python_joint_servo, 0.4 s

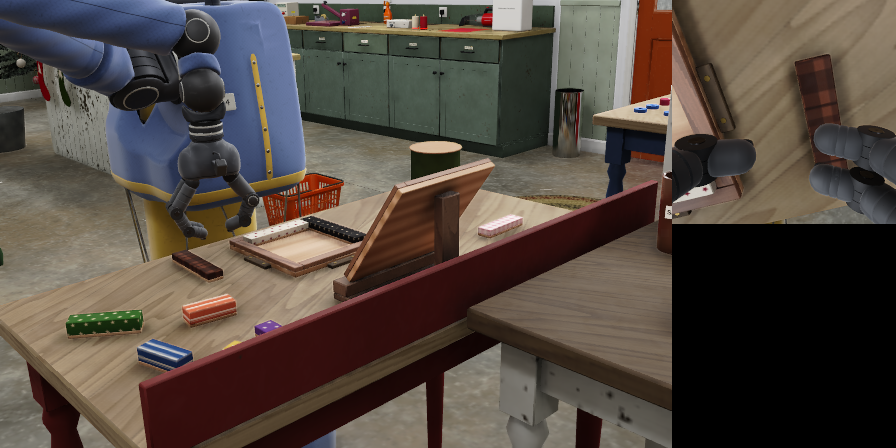R joints 132 51 -128 131 -71 17 -92, 573 -299 70, -1 1 -100, -24 -97 0, 37, tips 0 -30 158, 15 29 161, -15 29 161. Torso joints 566. Base. Camera 1803 -878 524, -78 54 -32, 58 81 -4
arm.servo_j([2.310, 0.896, -2.234, 2.288, -1.243, 0.305, -1.606])
arm.gripper.move(0.037)
arm.move_thumb(0.000, -0.030, 0.158)
arm.move_index(0.015, 0.029, 0.161)
arm.move_middle(-0.015, 0.029, 0.161)
torso.move(0.566)
base.move(0.000, 0.000, 0.000)

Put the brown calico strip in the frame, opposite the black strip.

arm.servo_j([2.325, 0.933, -2.282, 2.255, -1.255, 0.280, -1.943])
arm.move_index(0.015, 0.030, 0.160)
arm.move_middle(-0.015, 0.030, 0.161)
